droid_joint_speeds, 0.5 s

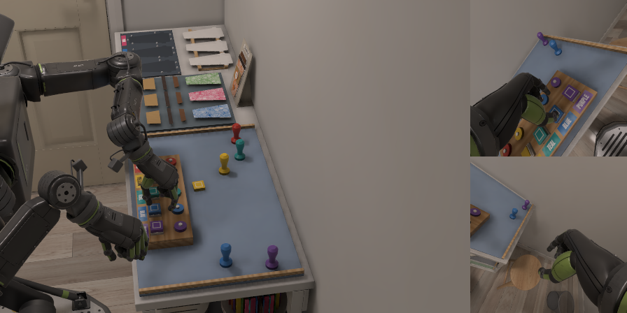R joints 107 99 -72 134 -93 89 -138, 325 -382 1029, 0 0 -100, 99 -13 0, 27, tips 15 18 124, 15 76 126, 6 43 74, -10 40 66, -22 39 59. L joints 87 12 -88 109 58 -82 75, 411 -81 886, -9 2 -100, -91 40 9, 26, tips 15 -18 124, 15 -75 125, 7 -43 74, -10 -40 66, -21 -39 59. Torso joints 334. Base. Camera 368 -1354 2046, 14 77 -62, 98 -17 1

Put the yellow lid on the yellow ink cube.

[0.01, -0.01, 0.01, -0.01, 0.01, 0.01, 0.00, 0.73, 0.000, 0.000, 0.000, 0.000, 0.000, 0.000, 0.000, 0.000, 0.000, 0.000, 0.000, 0.000, 0.000, 0.000, 0.000, -0.02, 0.40, 0.01, -0.08, 0.29, 0.57, -1.06, 0.73, 0.000, 0.000, 0.000, 0.000, 0.000, 0.000, 0.000, 0.000, 0.000, 0.000, 0.000, 0.000, 0.000, 0.000, 0.000, -0.004, 0.000, 0.000, 0.000]
